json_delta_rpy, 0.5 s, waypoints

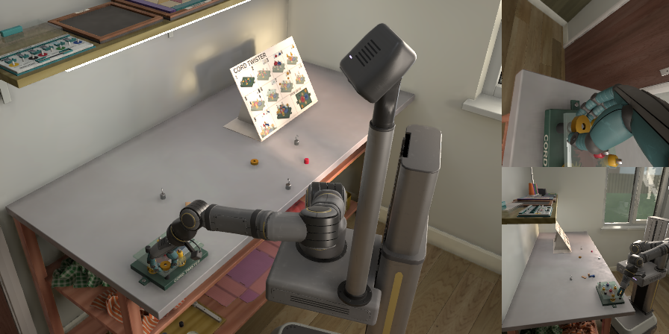R 442 238 63, 2 -23 -97, 91 40 -8, 22, tips 13 22 104, 20 56 105, 5 57 105. Base. Camera -91 1171 1110, 25 -79 -57, -95 -30 0

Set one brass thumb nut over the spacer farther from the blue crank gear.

{"arm": {"position": {"x": -0.3, "y": -0.2, "z": -0.1}, "rotation": {"roll": 0.0, "pitch": 0.1, "yaw": 0.0}, "grip": 0.34, "thumb": {"thumb_x": 0.0, "thumb_y": -2.6, "thumb_z": 0.1}, "index": {"index_x": 0.3, "index_y": 2.6, "index_z": 0.5}, "middle": {"middle_x": 0.0, "middle_y": 2.4, "middle_z": 0.2}}, "base": {"forward": 0.0, "left": -0.1, "turn_left": 0.0}}
